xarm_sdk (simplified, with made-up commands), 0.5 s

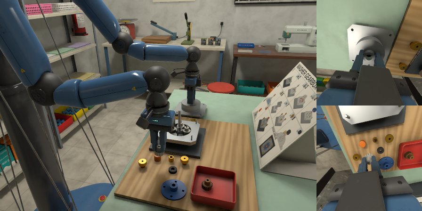R 493 -186 940, 0 -1 -100, 99 -16 0, 16. L 596 248 906, 0 0 -100, -22 -98 0, 34. Base. Camera 577 -752 1367, -13 89 -44, 99 13 -3
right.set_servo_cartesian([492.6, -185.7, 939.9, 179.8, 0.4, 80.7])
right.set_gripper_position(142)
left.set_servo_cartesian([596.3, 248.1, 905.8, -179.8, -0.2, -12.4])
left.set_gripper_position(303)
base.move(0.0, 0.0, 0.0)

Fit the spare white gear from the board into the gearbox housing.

right.set_servo_cartesian([534.4, -76.7, 998.5, 179.9, 0.2, 80.7])
right.set_gripper_position(0)
left.set_servo_cartesian([596.4, 248.3, 907.0, -179.9, -0.2, -12.4])
left.set_gripper_position(213)
base.move(0.0, -0.1, 0.0)
